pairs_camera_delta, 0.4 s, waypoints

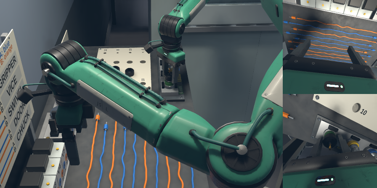R 109 -66 1353, 2 81 58, -56 -47 68, 47. L -144 107 812, 3 81 59, 1 -59 81, 110. Base. Camera 1676, -2 -81 -59

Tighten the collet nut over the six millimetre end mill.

R: position x=+0 y=+0 z=+0 rotation rx=-1.1 ry=-39.6 rz=-28.5 | base forward=+0 left=+0 turn_left=+0.0
